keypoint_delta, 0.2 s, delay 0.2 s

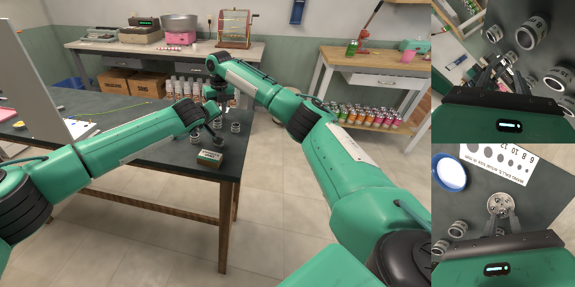R 14 422 729, 1 100 1, 96 -1 29, 27. L -9 371 626, 31 50 81, -78 62 -8, 50. Camera 1268, 0 62 79, 100 0 0

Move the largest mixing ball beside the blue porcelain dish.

R501503500511500504487500496 L500500500
